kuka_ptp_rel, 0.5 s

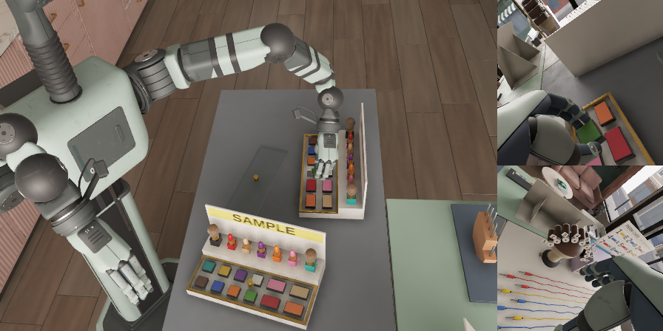R joints 155 40 63 114 73 -16 -19, 462 -187 449, 0 0 -100, 100 0 0, 81, tips 13 -10 103, 18 89 104, 3 90 105, -11 90 102. L joints 108 41 -37 77 -71 -24 -57, 388 435 89, -16 -18 -97, -72 69 -1, 24, tips 12 -21 104, 20 -57 105, 5 -57 105, -8 -35 47. Torso joints 817. Base. Camera 938 -328 1120, -51 47 -72, 75 65 -10

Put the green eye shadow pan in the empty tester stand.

R: PTP_REL {A1 0.00, A2 0.03, A3 -0.05, A4 -0.17, A5 0.01, A6 -0.06, A7 -0.19}
L: PTP_REL {A1 -10.24, A2 9.19, A3 10.40, A4 -12.64, A5 0.95, A6 -12.18, A7 -7.77}
L: GRIP(8.7)
